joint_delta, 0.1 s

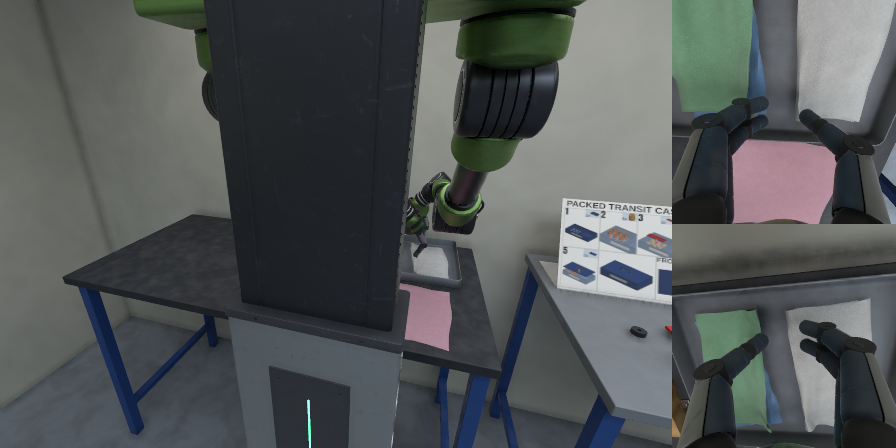R joints -3 36 58 44 -81 86, 727 -100 72, 22 7 -97, 2 -100 -7, 34, tips 0 -26 145, 12 25 147, -12 25 147. L joints -30 16 91 32 -77 118, 532 -98 71, 17 -3 -98, 0 -100 3, 34, tips 0 26 145, 12 -25 147, -12 -25 147. Torso joints 696. Base. Camera -477 -129 577, 89 26 -38, 28 -96 1

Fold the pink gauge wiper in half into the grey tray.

R503500517499485510500t500501500i500500500m500499500 L495507508496489512501t500500500i500500500m500499500 B500500500
